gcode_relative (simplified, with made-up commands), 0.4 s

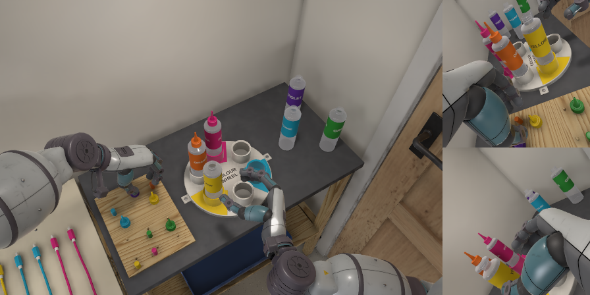R 581 103 948, 73 65 -20, 67 -75 0, 62, tips 22 16 153, 34 99 154, 9 99 154. L 670 338 898, -1 -1 -100, -51 86 0, 35, tips 21 -30 153, 34 -86 155, 9 -86 154. Base. Camera 129 215 1757, 58 -10 -81, -18 -98 -1

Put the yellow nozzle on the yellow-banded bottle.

T2 G91 G1 X-6.1 Y-11.3 Z-37.4 A0.0 B0.0 C0.0 S35.2
